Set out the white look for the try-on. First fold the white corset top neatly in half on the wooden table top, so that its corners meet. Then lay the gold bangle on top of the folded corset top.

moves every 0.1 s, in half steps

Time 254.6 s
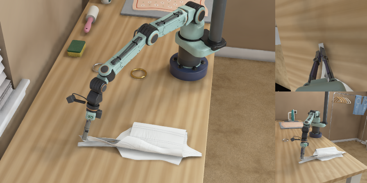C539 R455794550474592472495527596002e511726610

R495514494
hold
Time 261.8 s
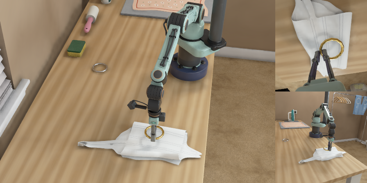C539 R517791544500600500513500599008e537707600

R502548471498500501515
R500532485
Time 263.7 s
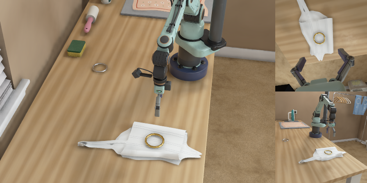C539 R521760552500600499513501599092e541686612

hold
R502492504
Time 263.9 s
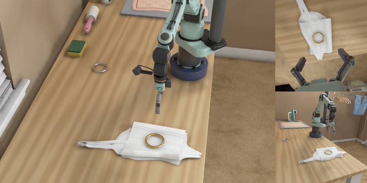C539 R521759553500600500513500599092e542684613

hold
hold
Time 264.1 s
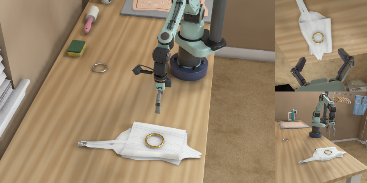C539 R521758553500600500513500599092e542684613

hold
hold
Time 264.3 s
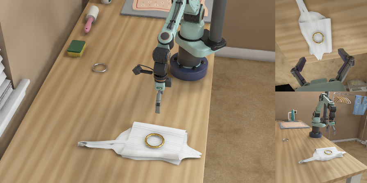C539 R521758553500600500513500599092e542684613

hold
hold
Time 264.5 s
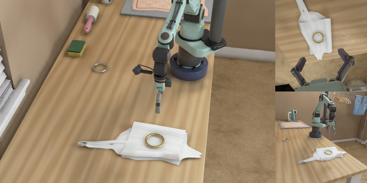C539 R521758553500600500513500599092e542684613

hold
hold
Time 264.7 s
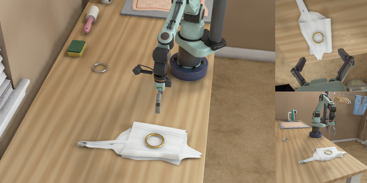C539 R521758553500600500513500599092e542684613

done
